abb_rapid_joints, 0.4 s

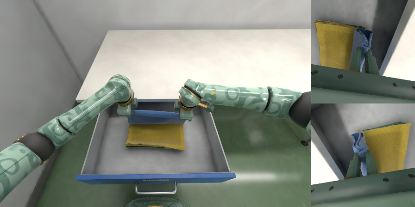R joints 77 31 -93 100 -149 91 140, 497 -124 799, 20 0 -98, -98 6 -20, 13. L joints 49 22 -52 96 75 -116 -4, 519 120 801, 22 -3 -98, 97 -6 22, 11. Torso joints 293. Base. Head 0 52. Camera 159 0 1322, 62 0 -79, 0 -100 0
T_ROB_R: MoveAbsJ [77.4,31.5,-93.1,100.0,-149.3,90.5,140.3], vmax, fine, tool0;
T_ROB_R: g_MoveTo 13.5;
T_ROB_L: MoveAbsJ [49.3,22.1,-52.3,95.8,74.9,-116.2,-4.0], vmax, fine, tool0;
T_ROB_L: g_MoveTo 10.7;
Set_torso [293.3];
Set_base [0.0,0.0,0.0];
Set_head [0.0,52.0];

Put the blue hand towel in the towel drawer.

T_ROB_R: MoveAbsJ [74.8,32.0,-94.7,102.6,-152.9,90.0,143.3], vmax, fine, tool0;
T_ROB_R: g_MoveTo 7.0;
T_ROB_L: MoveAbsJ [45.4,23.9,-53.6,99.5,71.8,-114.5,-2.2], vmax, fine, tool0;
T_ROB_L: g_MoveTo 5.2;
Set_base [0.0,-0.2,0.0];
Set_head [-0.2,52.0];
